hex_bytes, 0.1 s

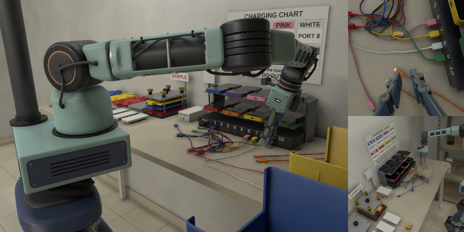R 287 354 903, -22 95 22, 67 -2 74, 22. Base. Camera 417, -1 28 96, 100 3 0

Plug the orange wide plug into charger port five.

7EB7A87FF89A7EE663D73800800800
